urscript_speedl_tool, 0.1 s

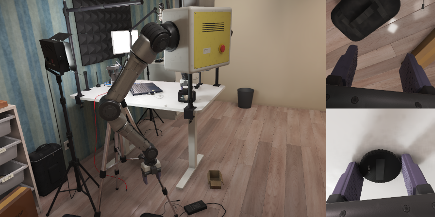R 175 533 1978, 0 100 0, 97 0 -25, 61. L -98 794 1123, 0 100 0, 89 0 45, 66. Base. Camera 1288, -1 33 95, 100 4 0

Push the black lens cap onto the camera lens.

speedl(in_tool([0.000, 0.000, 0.000, 0.00, 0.00, 0.00]), a=5) # right
rq_move(124) # right
speedl(in_tool([0.000, 0.000, 0.000, 0.00, 0.00, 0.00]), a=5) # left
rq_move(76) # left
set_base([0.000, 0.000, 0.00])
